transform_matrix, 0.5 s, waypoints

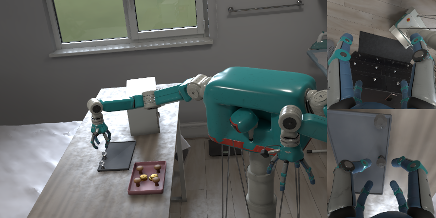R 261 -751 96, 0 0 -100, -18 -98 0, 55, tips 0 -34 123, 34 0 123, 0 34 123, -34 0 123. L 372 256 273, -1 2 -100, 0 -100 -2, 126, tips 0 73 123, 73 0 123, 0 -73 123, -73 0 123. Base. Camera 1484 622 1065, -72 -56 -41, -57 81 -11
right matrix: 0.984 -0.177 -0.002 0.261 -0.177 -0.984 -0.002 -0.751 -0.001 0.002 -1.000 0.096; gripper: 0.055; thumb: 0.000 -0.034 0.123; index: 0.034 0.000 0.123; middle: 0.000 0.034 0.123; ring: -0.034 0.000 0.123
left matrix: 1.000 -0.001 -0.006 0.372 -0.001 -1.000 0.021 0.256 -0.006 -0.021 -1.000 0.273; gripper: 0.126; thumb: 0.000 0.073 0.123; index: 0.073 0.000 0.123; middle: 0.000 -0.073 0.123; ring: -0.073 0.000 0.123
base: 0.000 0.000 0.000

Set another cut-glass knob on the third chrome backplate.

right matrix: 0.984 -0.177 -0.002 0.261 -0.177 -0.984 -0.002 -0.751 -0.001 0.002 -1.000 0.088; gripper: 0.048; thumb: 0.000 -0.030 0.122; index: 0.027 0.000 0.122; middle: 0.000 0.027 0.122; ring: -0.027 0.000 0.122
left matrix: 1.000 -0.001 -0.006 0.372 -0.001 -1.000 0.020 0.256 -0.006 -0.020 -1.000 0.273
